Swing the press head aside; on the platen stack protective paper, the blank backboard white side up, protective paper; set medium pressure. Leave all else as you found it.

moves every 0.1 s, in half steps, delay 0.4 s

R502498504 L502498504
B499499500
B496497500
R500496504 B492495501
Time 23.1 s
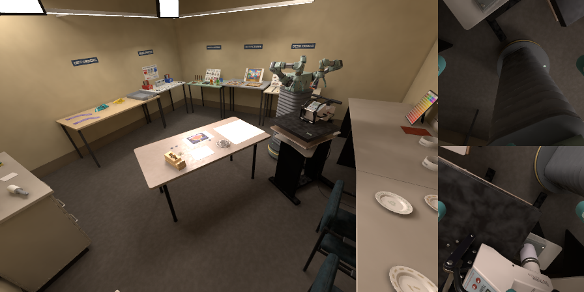C534 R709650740500600500592500540142t500418647i571541647m429541647e654596784 L780649763500600500408500460142t500582647i571459647m429459647e841602797

B488492502
B483489502
B479486502
B475483503
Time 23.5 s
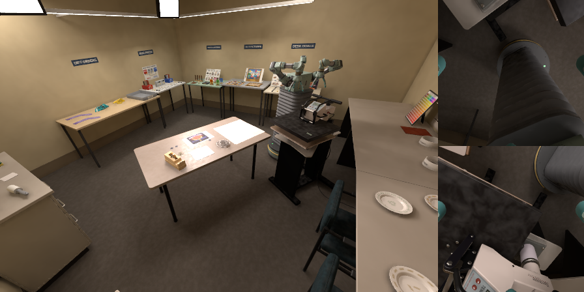C534 R709650740500600500592500540142t500418647i571541647m429541647e654596784 L780649763500600500408500460142t500582647i571459647m429459647e841602797

B471480503
B467478504
B464476504
B461473504
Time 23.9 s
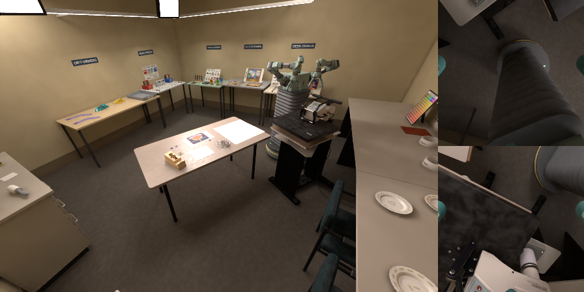C534 R703650744500600500591500540142t500418647i571541647m429541647e647596788 L774649768500600500409500459142t500582647i571459647m429459647e834602802

B458471505
B454469505
B451467505
B448464506
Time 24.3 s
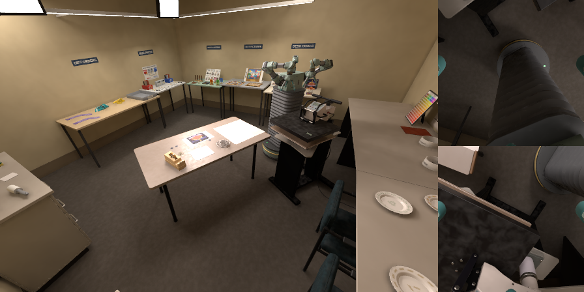C534 R689650753500600500591500542142t500418647i571541647m429541647e635596796 L760649778500600500409500458142t500582647i571459647m429459647e821602811

B446463506
B444461506
B442460506
B440459507
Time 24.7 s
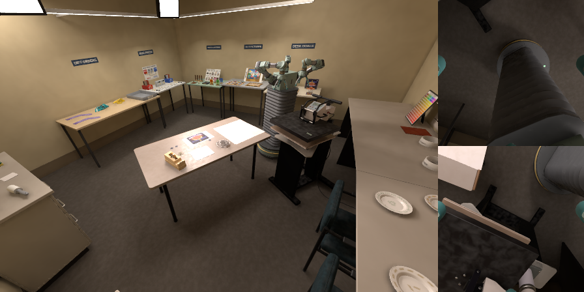C534 R670650764500600500590500543142t500418647i571541647m429541647e616596806 L741649790500600500410500457142t500582647i571459647m429459647e803602824

B438458507
B437457507
B436456508
B436456508
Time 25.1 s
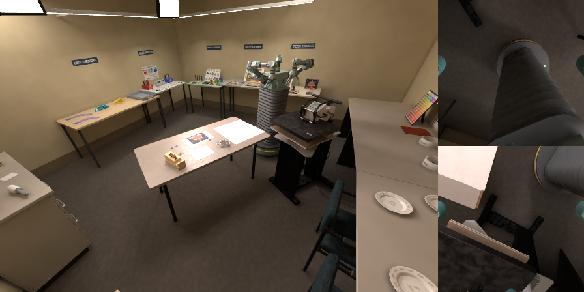C534 R648650778500600500590500545142t500418647i571541647m429541647e594596818 L718649805500600500411500455142t500582647i571459647m429459647e780602839

B435456507
B435456507
B435455507
B435455507
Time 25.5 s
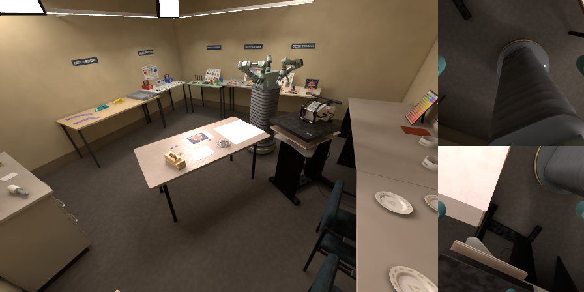C534 R623650792500600500589500547142t500418647i571541647m429541647e568596831 L692649821500600500412500453142t500582647i571459647m429459647e754602857

B436456507
B437457507
B438458507
B439459507
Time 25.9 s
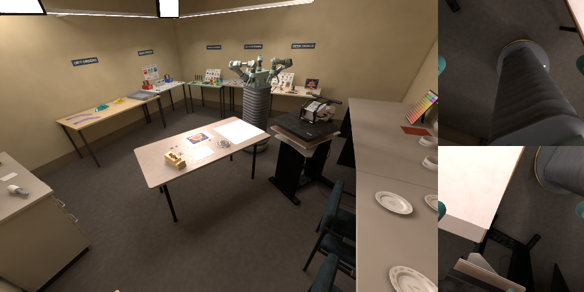C534 R596650807500600500588500548142t500418647i571541647m429541647e541596844 L665649837500600500412500452142t500582647i571459647m429459647e726602874

B441460507
B443461507
B446463506
B448464506
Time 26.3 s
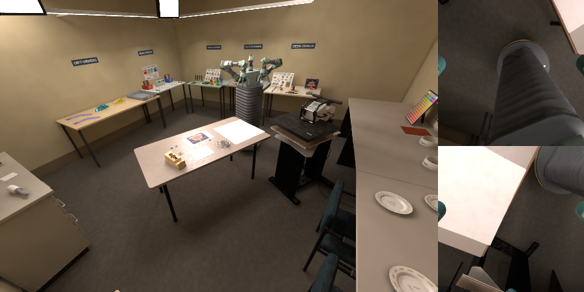C534 R570650820500600500587500550142t500418647i571541647m429541647e514596856 L638649851500600500413500450142t500582647i571459647m429459647e698602890

B451466505
B453468505
B457471505
B460473505
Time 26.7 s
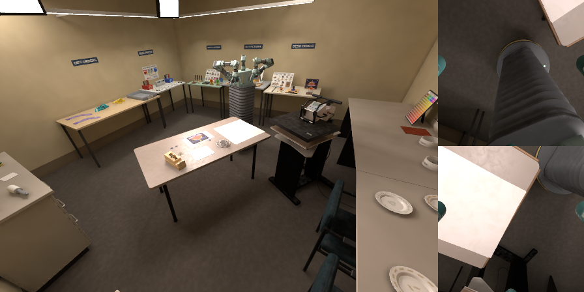C534 R550650830500600500586500552142t500418647i571541647m429541647e490596867 L617649863500600500414500448142t500582647i571459647m429459647e674602904

B463475504
B466477504
B471480503
B475483503
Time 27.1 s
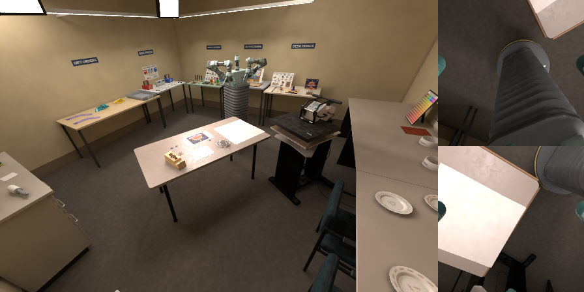C534 R528650841500600500585500553142t500418647i571541647m429541647e470596875 L595649874500600500415500447142t500582647i571459647m429459647e653602915

B478485502
B482488502
B487491502
B491494501
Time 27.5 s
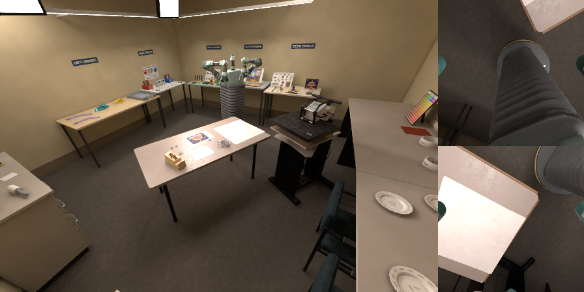C534 R514650847500600500584500554142t500418647i571541647m429541647e455596881 L581649881500600500416500446142t500582647i571459647m429459647e638603923

B495496501
hold
B500498500
B500495500
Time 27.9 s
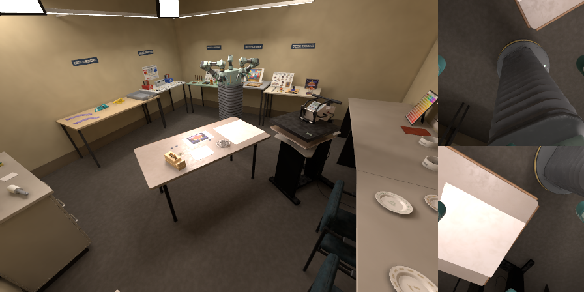C534 R508650850500600500584500554142t500418647i571541647m429541647e447595884 L574649884500600500416500446142t500582647i571459647m429459647e630603927

B500492500
B500489500
B500486500
B500483500
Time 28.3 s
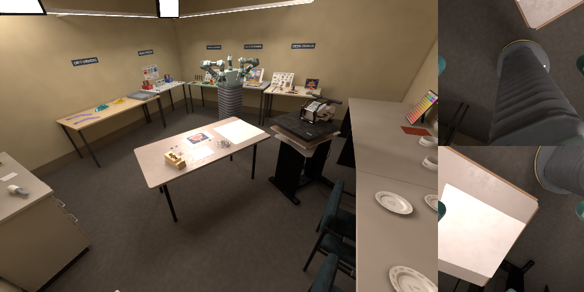C534 R507650850500600500584500554142t500418647i571541647m429541647e446596885 L574649884500600500416500446142t500582647i571459647m429459647e628603928

B500481500
B500479500
B500476500
B500473500
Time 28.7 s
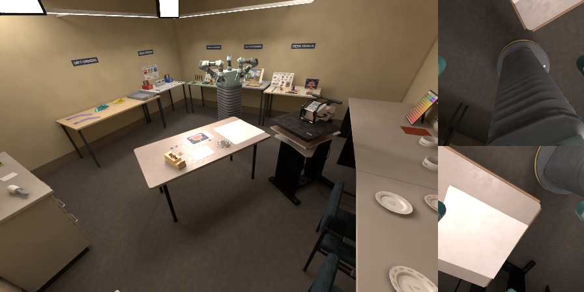C534 R502650847500600500584500554142t500418647i571541647m429541647e441596883 L569649882500600500416500445142t500582647i571459647m429459647e624602925

B500470500
B500468501
B500465501
B500463500
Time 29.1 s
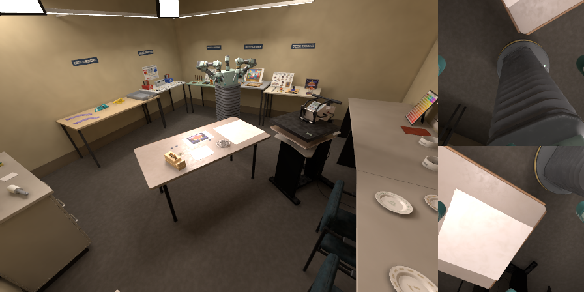C534 R495650842500600500584500554142t500418647i571541647m429541647e434596878 L561649877500600500416500446142t500582647i571459647m429459647e617602921

B500461500
B500458500
B500456500
B500454500
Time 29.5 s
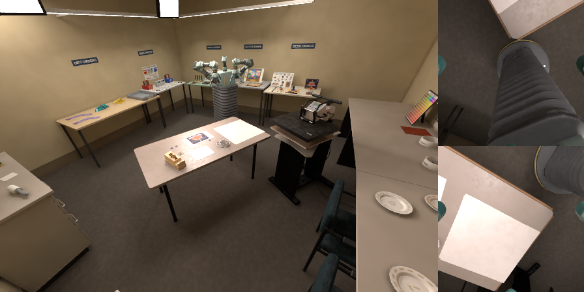C534 R483650835500600500584500555142t500418647i571541647m429541647e423596870 L550649870500600500416500445142t500582647i571459647m429459647e606602914

B500452501
B500450501
B500448500
B500446500
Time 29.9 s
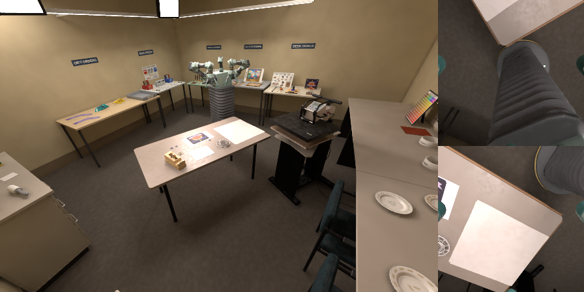C534 R471650827500600500584500555142t500418647i571541647m429541647e409596861 L537649861500600500416500445142t500582647i571459647m429459647e591602904

B500444501
B500443501
B500442500
B500440500
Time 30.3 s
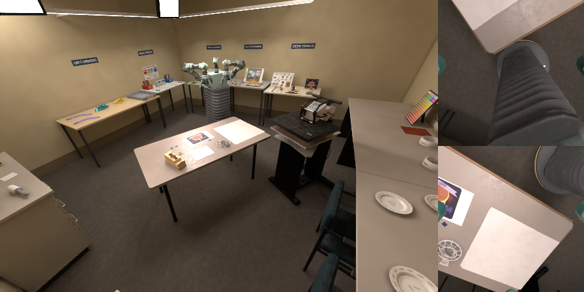C534 R451650814500600500584500555142t500418647i571541647m429541647e392596850 L518649849500600500416500445142t500582647i571459647m429459647e574602893

B500439501
B501437501
B501436500
B500435500
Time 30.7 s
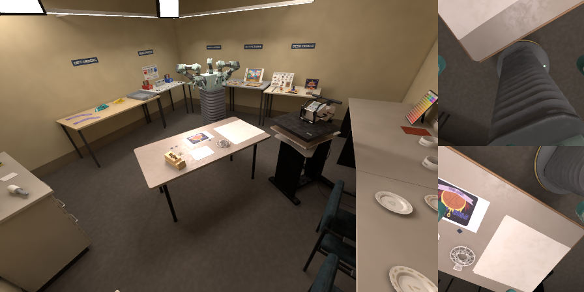C534 R431650801500600500584500555142t500418647i571541647m429541647e372596837 L498649836500600500416500445142t500582647i571459647m429459647e555602881

B500435501
B500434501
B500433500
B500433500
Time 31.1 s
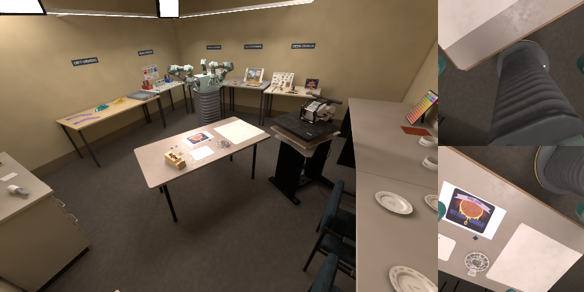C534 R410650786500600500584500555142t500418647i571541647m429541647e351596822 L476649821500600500416500445142t500582647i571459647m429459647e533602866

B500432501
B500432501
B500431501
B500432500
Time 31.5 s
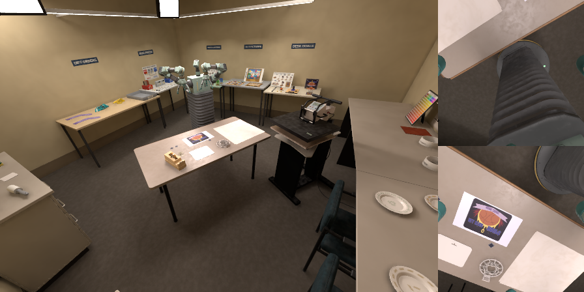C534 R387650771500600500584500555142t500418647i571541647m429541647e328596807 L453649806500600500417500445142t500582647i571459647m429459647e510602852

B500432500
B500432500
B500432501
B500432501
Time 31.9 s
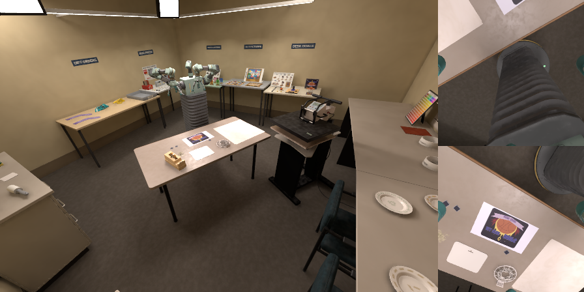C534 R364650755500600500583500555142t500418647i571541647m429541647e305596791 L430649791500600500417500445142t500582647i571459647m429459647e487602836

B500433501
B500433500
B500434500
B500435501
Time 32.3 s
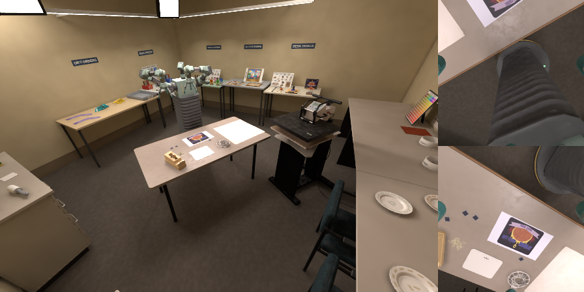C534 R340650740500600500583500555142t500418647i571541647m429541647e281596776 L406649775500600500417500445142t500582647i571459647m429459647e463602821

B500436501
B500437500
B500439500
B500440501
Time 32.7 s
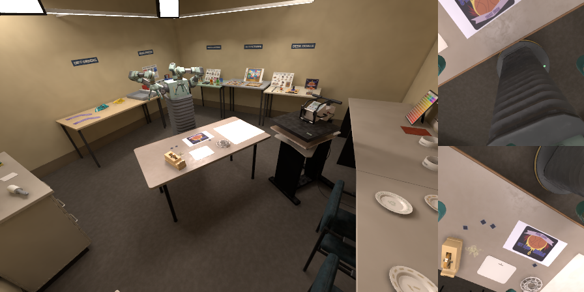C534 R317650724500600500583500555142t500418647i571541647m429541647e258596760 L383649760500600500417500444142t500582647i571459647m429459647e440602806

B500441501
B500442500
B500444500
B500446501
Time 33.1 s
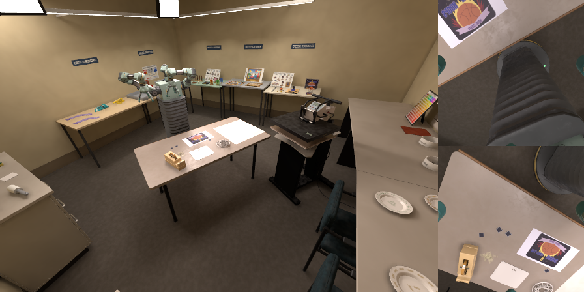C534 R296650710500600500583500556142t500418647i571541647m429541647e237596746 L362649746500600500417500444142t500582647i571459647m429459647e419602791

B500448501
B500449500
B500451500
B500453500
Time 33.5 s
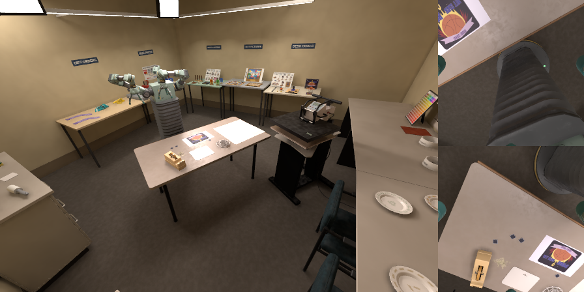C534 R276650697500600500583500556142t500418647i571541647m429541647e217596732 L342649732500600500417500444142t500582647i571459647m429459647e399602778

B500455501
B500458501
B500460500
B500462500
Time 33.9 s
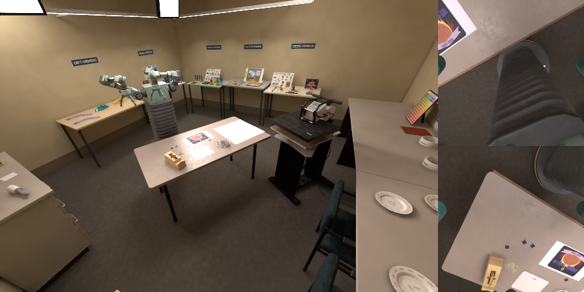C534 R261650687500600500583500556142t500418647i571541647m429541647e199596720 L327649722500600500417500444142t500582647i571459647m429459647e381602766

B500464500
B500467500
B500470500
B500472501
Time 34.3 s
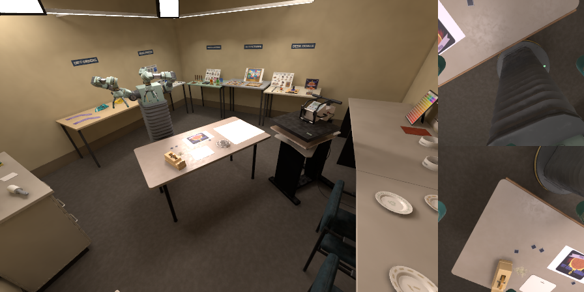C534 R245650675500600500583500556142t500418647i571541647m429541647e185596710 L311649711500600500417500444142t500582647i571459647m429459647e366602757

B500475501
B500477500
B500480500
B500483500
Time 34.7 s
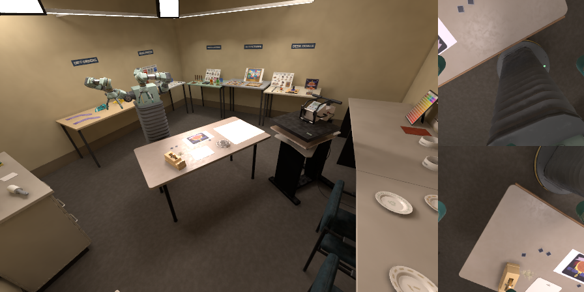C534 R234650668500600500583500556142t500418647i571541647m429541647e173596702 L300649704500600500417500444142t500582647i571459647m429459647e355602749

B500486500
B500488500
B500491500
B500494500
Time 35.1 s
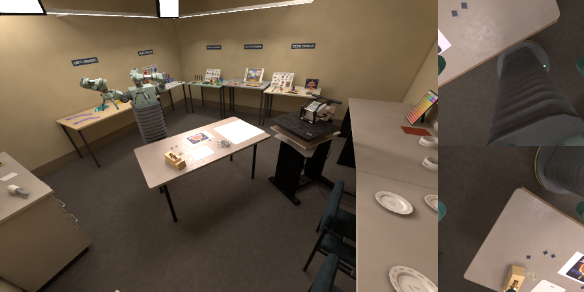C534 R227650663500600500583500556142t500418647i571541647m429541647e165596697 L293649699500600500417500444142t500582647i571459647m429459647e347602744

hold
hold
hold
R437502485486492497500t500504500i497498500m503498500 L576510516495510513500t500496500i496502500m504502500
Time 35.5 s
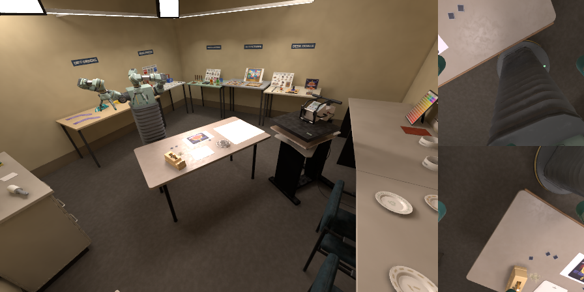C534 R222650660500600500583500556142t500418647i571541647m429541647e161596694 L288649696500600500417500444142t500582647i571459647m429459647e343602741

R375508465474484494500t500512500i490494500m510494500e394586537 L648526530488520524500t500488500i489506500m511506500
R360516458470474484500i490494500m510494500e370628540 L695540548482524535500t500488500i490506500m510506500
R393516466472466479500t500510499i491495499m509495499e393646524 L687544562478524537500t500490500i491506500m509506500
R440514470475454471500t500507500i491495500m509495500e426640509 L670546571473520539500t500494500i491506500m509506500
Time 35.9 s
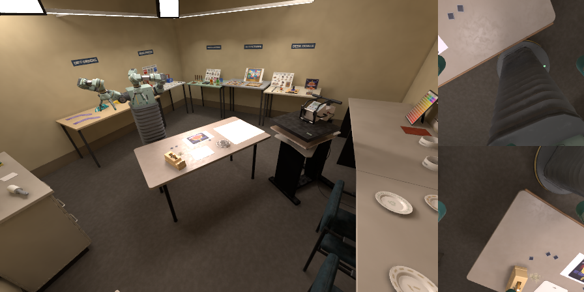C534 R222650660500600500583500556142t500418647i571541647m429541647e160596694 L289649696500600500417500444142t500582647i571459647m429459647e342602740

R475510471477444466500t500505500i490495500m510495500e455626495 L657550578469516541500t500495500i490506500m510506500
R508506471480434463500t500505500i490494500m510494500e475606486 L643552584464512543500t500495500i490505500m510505500
R532504472483428457500t500506500i491495500m509495500e493586477 L629554588457510543500t500494500i490505500m510505500
R547502477482424456500t500507500i496498500m504498500 L608552585453506543500t500493500i490505500m510505500
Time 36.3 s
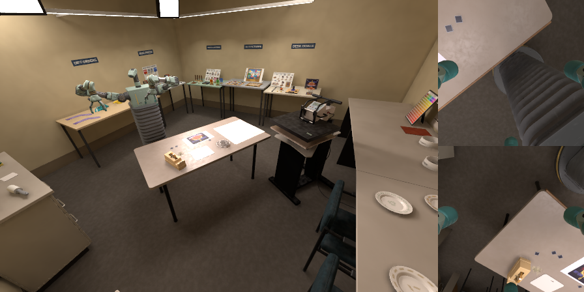C534 R201652652513598484573502569120t500432647i559534647m441534647e141614700 L319656704479597491412477458120t500568647i559466647m441466647e371616759

R553496481480426452500t500508500i497498500m503498500 L588548577451500544500t500492500i496502500m504502500
R557494485476432447500t500499500i496498500m504498500 L568542561451494544500t500491500i496502500m504502500
R562494483471440440500t500507500i484491498m515491498 L552538542448488543500t500491500
R572498479469452435500t500503500i500499500m500499500 L536534520449482540500t500501500i496503500m504503500
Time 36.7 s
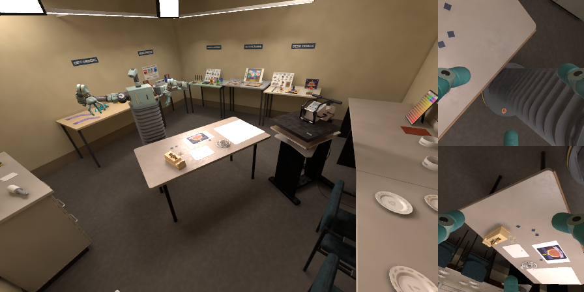C534 R204654646544589485539497592098t500439647i548528647m452528647e134635699 L344665718453583471420446474098t500561647i547473647m453473647e391639792

R583502475468466431500t500505500i499499500m501499500 L525532498453474539500t500493499i484509497m516509497
R594506472469482429500t500501500i508504501m493504501 L520532479459464536500t500498500i498502500m502501500
R603508473473494429500m496503500 L518534465464456534500t500487498i490506498m510506498
R614504473480506435500 L515536453472452531500t500499500i508496501m492496501
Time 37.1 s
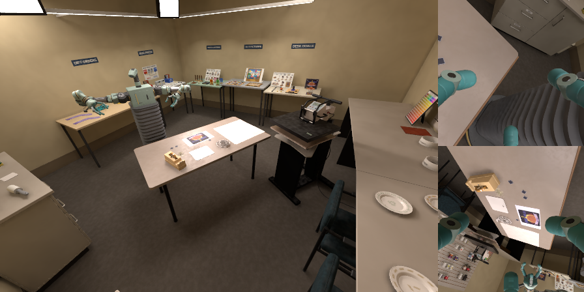C534 R215652644574567498498506600081t500445647i539523646m461523646e134641697 L355672727436555447439421493083t500551647i542475647m458475647e391655824

R624500475487516443500 L513538441479448528500t500501500
R642496478494522448500 L506538430486448523500
R664496483502522456500 L501538424489448522500
R670496489505524464500 L500534426493450520500
